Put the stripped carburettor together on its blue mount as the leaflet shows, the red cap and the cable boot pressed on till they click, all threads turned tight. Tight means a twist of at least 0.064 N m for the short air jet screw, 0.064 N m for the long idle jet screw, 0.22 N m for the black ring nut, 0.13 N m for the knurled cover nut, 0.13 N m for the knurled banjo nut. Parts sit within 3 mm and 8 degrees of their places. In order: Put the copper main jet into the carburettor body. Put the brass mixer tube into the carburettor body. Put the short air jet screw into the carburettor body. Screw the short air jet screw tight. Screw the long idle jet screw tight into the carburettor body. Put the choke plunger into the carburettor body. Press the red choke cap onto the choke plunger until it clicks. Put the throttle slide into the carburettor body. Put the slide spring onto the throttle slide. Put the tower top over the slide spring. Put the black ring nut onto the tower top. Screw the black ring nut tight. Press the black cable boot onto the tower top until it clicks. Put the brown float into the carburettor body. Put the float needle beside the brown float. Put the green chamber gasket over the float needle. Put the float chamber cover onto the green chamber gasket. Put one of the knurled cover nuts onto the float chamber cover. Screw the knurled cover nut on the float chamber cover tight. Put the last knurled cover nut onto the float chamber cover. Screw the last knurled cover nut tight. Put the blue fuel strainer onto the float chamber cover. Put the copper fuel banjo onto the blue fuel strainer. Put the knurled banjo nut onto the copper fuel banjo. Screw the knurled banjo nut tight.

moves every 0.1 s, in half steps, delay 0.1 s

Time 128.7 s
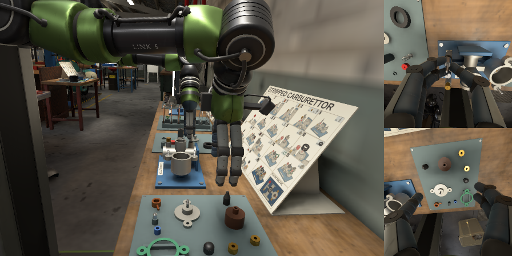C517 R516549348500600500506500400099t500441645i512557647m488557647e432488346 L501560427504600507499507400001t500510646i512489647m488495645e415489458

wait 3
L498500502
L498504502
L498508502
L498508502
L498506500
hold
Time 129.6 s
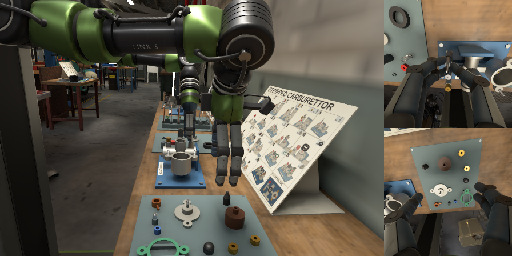C517 R516549348500600500506500400099t500441645i512557647m488557647e432488346 L501561427504600507499507400001t500510646i512489647m488495645e415489458

hold
hold
L498506502
L498512502t500497499i500506498
L498512502t500499500i500502499
Lt500501500i500499500m500499500
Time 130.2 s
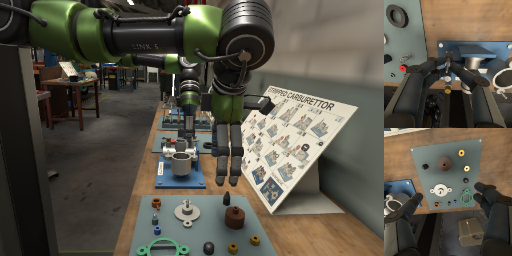C517 R516549348500600500506500400099t500441645i512557647m488557647e432488346 L501563427504600507499507400002t500511646i512488648m488495645e416489458

Lt500502500i500498500m500497500
Lt500503499i500497499m500496500
Lt500504499i500496499m500495500
Lt500505500m500493501
Li500498500m500493501
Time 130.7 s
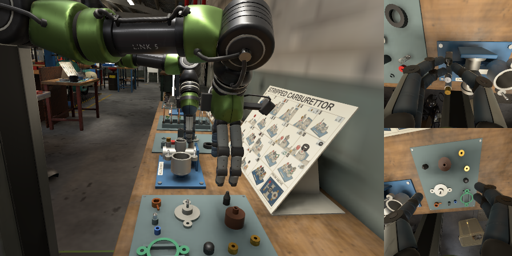C517 R516549348500600500506500400099t500441645i512557647m488557647e432488346 L501563427504600507499507400011t500515645i512484647m488490645e416489458

Lt500502500m500495501
Li500501500m500497501
hold
hold
L498482500
L496464504500498500500
